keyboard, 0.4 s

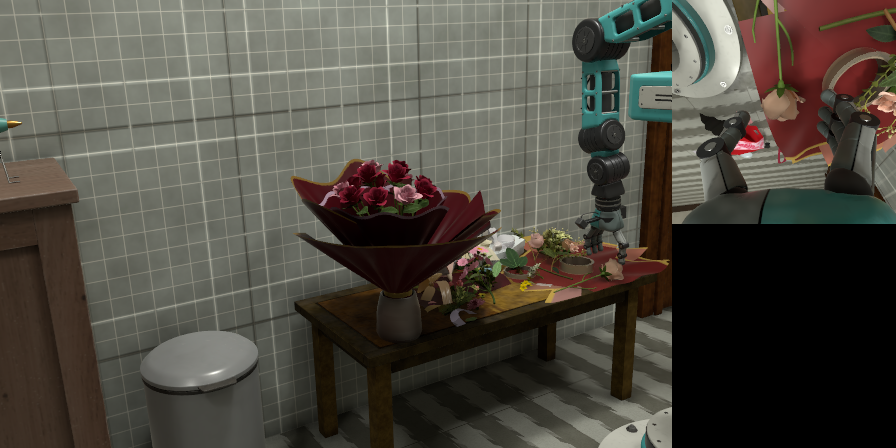R 662 529 1567, 9 99 10, -39 -5 92, 73, tips 0 -45 122, 19 44 124, 0 43 124, -19 44 123. Camera 604, -1 25 97, 100 6 0

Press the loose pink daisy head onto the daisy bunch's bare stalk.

> d2 f19 w1
